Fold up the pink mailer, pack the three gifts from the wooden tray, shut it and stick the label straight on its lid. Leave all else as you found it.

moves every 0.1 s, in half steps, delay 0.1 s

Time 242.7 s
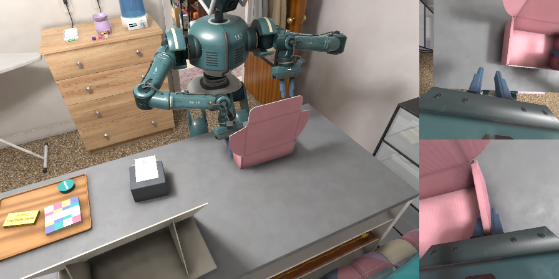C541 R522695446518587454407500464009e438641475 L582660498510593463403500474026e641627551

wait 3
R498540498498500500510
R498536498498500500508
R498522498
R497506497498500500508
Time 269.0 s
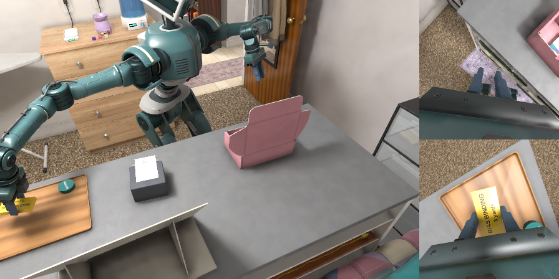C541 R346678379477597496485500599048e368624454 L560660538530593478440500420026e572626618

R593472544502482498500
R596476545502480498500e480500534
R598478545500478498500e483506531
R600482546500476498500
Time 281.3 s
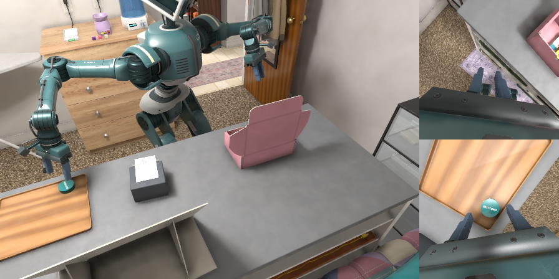C541 R365679410492597479407500536074e352619495 L560660538530593478440500420026e572626618

R502500500500462500500
R500500502500462498500e498516508
R500500502500460498500
R502502500500460500500
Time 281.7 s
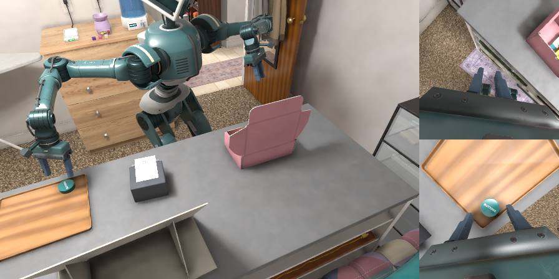C541 R365679410498597478400500508074e352621496 L560660538530593478440500420026e572626618

R502502502500462500500
R502500502500462500500
R500504502500464500500
R500524500500472500500
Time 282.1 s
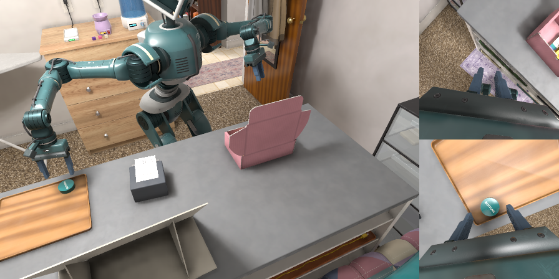C541 R365679411505597478402500480074e352622497 L560660538530593478440500420026e572625618

R500544500500482500500
R502556500500490500500
R502558502e500528498
R500554502
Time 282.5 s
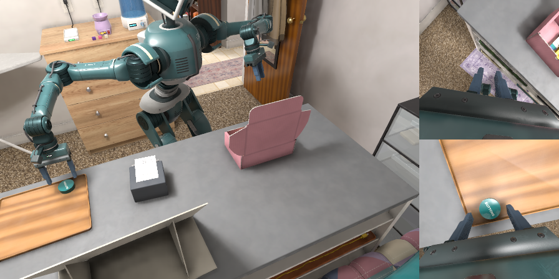C541 R365687411508597479406500465074e352625497 L560660538530593478440500420026e572625618

R500544500
R498524500
hold
R500500500
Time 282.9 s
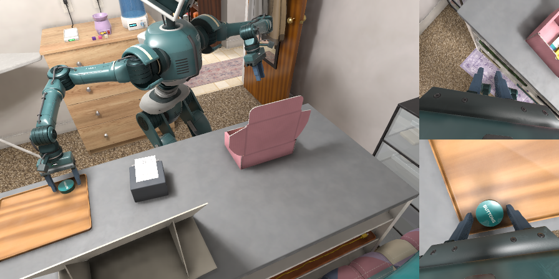C541 R365696411508597479406500465074e352629496 L560660538530593478440500420026e572626618

R500500500500500500460
R500500500500500500460
R500500500500500500460
R500500500500500500460
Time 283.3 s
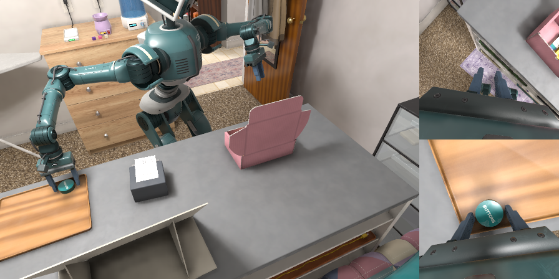C541 R365696411508597479407500465064e352629496 L560660538530593478440500420026e572626618

R500500500500500500460
R500500500500500500490
R500500500500500500490
R500500500500500500490
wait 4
R500468500
R502436500
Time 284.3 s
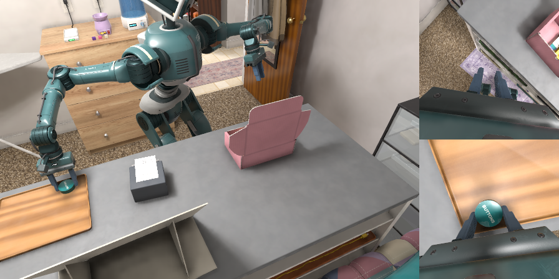C541 R365696411508597479407500465054e352629496 L560660538530593478440500420026e572626618

R506422501
R516428504500502500500
R539440509500506500500
R566454517500508500500e501484506
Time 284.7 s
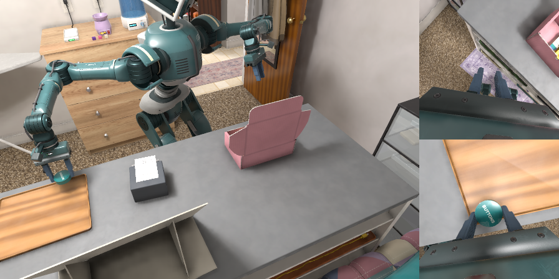C541 R367682411508597479406500465054e352623497 L560660538530593478440500420026e572626618

R587462524500510500500e502484500
R595468526500512500500e501484496
R600474527500514498500e501486486
R600480527500516498500e504486472
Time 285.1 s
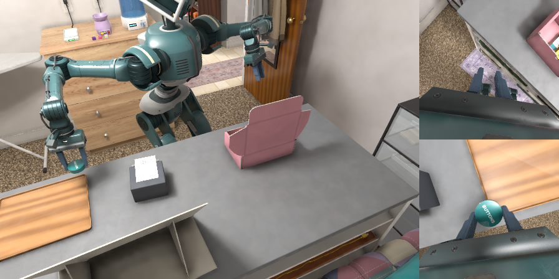C541 R383673416505597478404499472054e352619498 L560660538530593478440500420026e572626618

R603484526500518498500e504484464
R602488528500520500500e508490448
R604494528500524500500
R605500526500526498500
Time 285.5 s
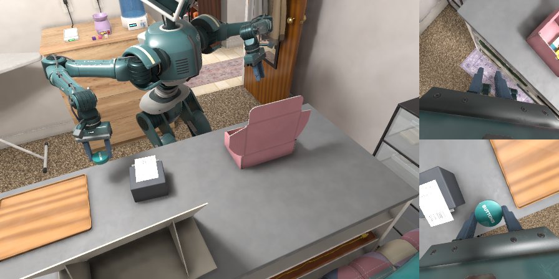C541 R405669422503597477401499485054e353616490 L560660538530593478440500420026e572626618

R603500524500526498500
R604500520500526498500
R607500516500526498500
R609502517500528500500
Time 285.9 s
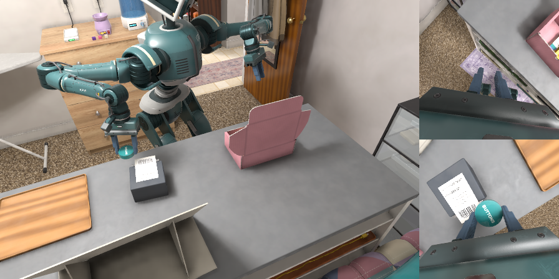C541 R427669427499597477400500504054e359615470 L560660538530593478440500420026e572626618

R607502525500528500500
R605500532500526500500
R602500538498526498500
R602500540498526498500
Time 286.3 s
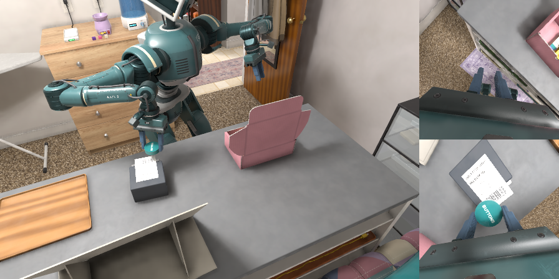C541 R449669432494597478403499523054e378621444 L560660538530593478440500420026e572626618

R603500536500526498500
R605500532500526500500e645536439
R606500529500526500500e637512456
R606500529500524500500e633488473
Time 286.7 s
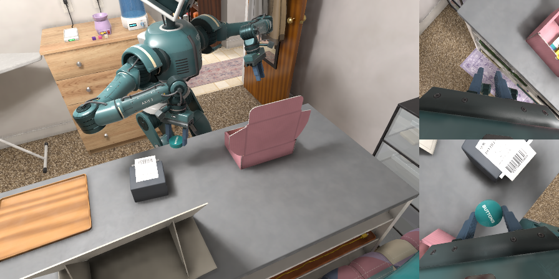C541 R471669440490597480409500541054e407631427 L560660538530593478440500420026e572626618

R604500530500520500500e622472485
R603502532498516498500e613458497 Le500496500
R604506530498514498500e607452506
R606504530500510498500e605446516
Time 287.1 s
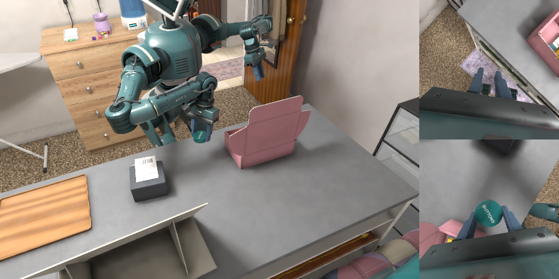C541 R493669447487597481416499555054e434626424 L560660538530593478440500420026e572626618

R604504530500506498500e601466523
R604502530500506498500e603486532
R604504530
R606506530500504498500
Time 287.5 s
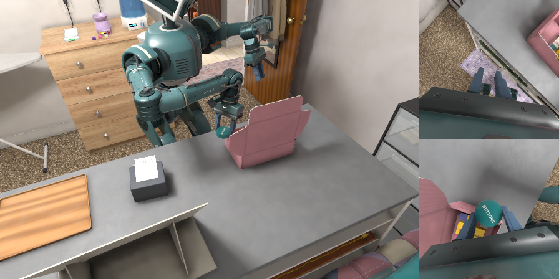C541 R515670453486597482420500560054e456618429 L560660538530593478440500420026e572626618

R605506532500504498500
R605504532500504498500
R605504532500504498500
R606506530500504498500
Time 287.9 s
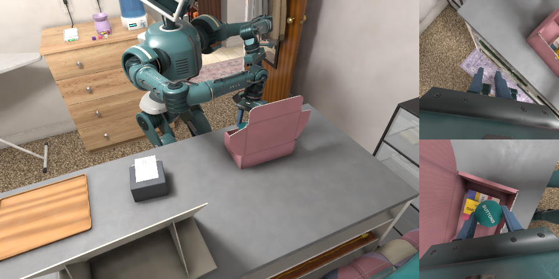C541 R537670460485597482422500563054e477619440 L560660538530593478440500420026e572626618

R604506530500504498500
R598506529500504498500
R561504518
hold
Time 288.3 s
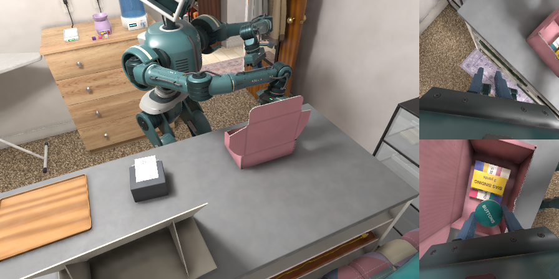C541 R559671466484597483425499566054e494620459 L560660538530593478440500420026e572626617

hold
R498502498
R502506500
R502530498e505508503
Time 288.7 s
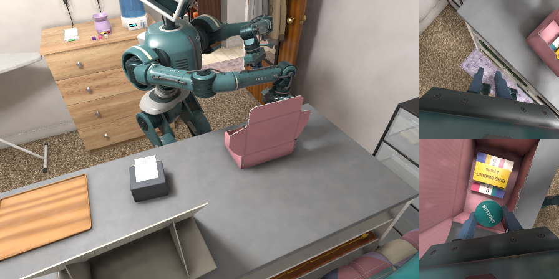C541 R562671467485597483425500566054e496621462 L559660538530593478440500420026e572626618

R503554497
R505568495
R505568495
R503566497
